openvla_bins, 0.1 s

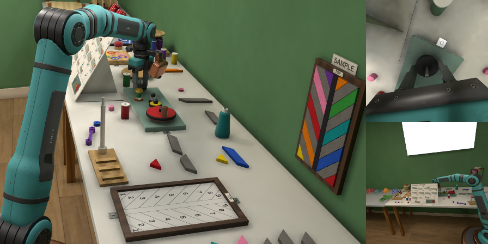R -176 -151 1865, -8 91 41, 56 -29 77, 52. Base. Camera 690, 8 -91 -41

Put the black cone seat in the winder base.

128 130 129 128 128 128 98 128 128 128
